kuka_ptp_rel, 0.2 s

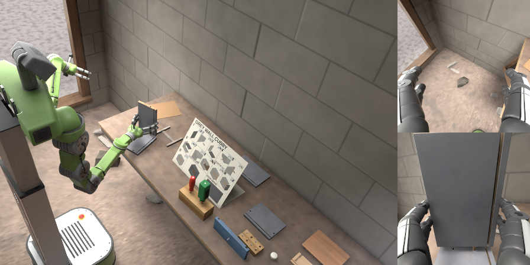R joints -28 -5 12 87 -74 -10 170, 627 44 923, 95 32 2, 32 -95 -1, 123, tips 18 -69 147, 18 70 147, -18 70 147, -18 -69 147. L joints 50 -28 87 70 47 -104 107, 455 552 1049, 61 35 -71, 50 -87 0, 126, tips 18 84 140, 18 -84 141, -18 -84 141, -18 84 141. Torso joints 680. Base. Camera -278 -1310 2340, 52 52 -67, 76 -65 8

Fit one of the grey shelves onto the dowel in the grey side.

R: PTP_REL {A1 0.06, A2 0.59, A3 -1.09, A4 0.26, A5 -1.18, A6 0.11, A7 1.16}
R: GRIP(108.2)
L: PTP_REL {A1 -0.08, A2 0.09, A3 -0.04, A4 -0.08, A5 -0.09, A6 0.03, A7 0.03}
